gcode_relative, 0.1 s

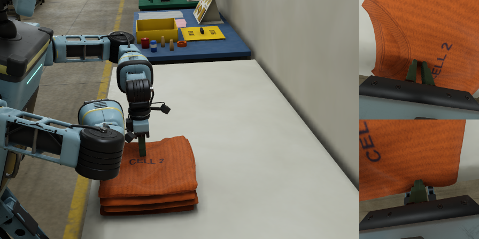R 316 -42 882, 0 1 -100, 8 -100 -1, 0. L 423 84 891, 0 -1 -100, 9 -100 1, 13. Base. Camera 509 -1204 1584, 3 91 -41, 100 -4 -3

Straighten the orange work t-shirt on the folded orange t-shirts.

T2 G91 G1 X0.5 Y-0.2 Z-0.9
